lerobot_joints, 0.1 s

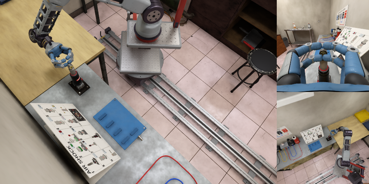R joints 75 55 90 -116 -109 122, 612 -418 1038, 69 72 2, 72 -69 0, 1, tips 18 -9 128, 18 8 128, -18 7 128, -18 -8 128. Torso joints 424. Base. Camera 1178 -112 1907, -43 5 -90, 0 100 6
{"j1.pos": 74.8, "j2.pos": 54.7, "j3.pos": 89.6, "j4.pos": -115.5, "j5.pos": -108.6, "j6.pos": 121.8, "grip.pos": 1, "thumb_x.pos": 18.4, "thumb_y.pos": -9.4, "thumb_z.pos": 128.5, "index_x.pos": 18.4, "index_y.pos": 7.8, "index_z.pos": 127.9, "middle_x.pos": -18.4, "middle_y.pos": 6.8, "middle_z.pos": 127.7, "ring_x.pos": -18.4, "ring_y.pos": -7.9, "ring_z.pos": 128.0, "t1.pos": 423.5, "forward.pos": 0.0, "left.pos": 0.0, "turn_left.pos": 0.0}

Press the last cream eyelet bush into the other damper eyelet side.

{"j1.pos": 74.5, "j2.pos": 54.6, "j3.pos": 89.9, "j4.pos": -115.3, "j5.pos": -108.4, "j6.pos": 121.7, "grip.pos": 4, "thumb_x.pos": 18.4, "thumb_y.pos": -12.4, "thumb_z.pos": 130.5, "index_x.pos": 18.4, "index_y.pos": 11.8, "index_z.pos": 130.9, "middle_x.pos": -18.4, "middle_y.pos": 11.8, "middle_z.pos": 130.7, "ring_x.pos": -18.4, "ring_y.pos": -11.9, "ring_z.pos": 131.0, "t1.pos": 423.5, "forward.pos": 0.1, "left.pos": 0.1, "turn_left.pos": 0.0}
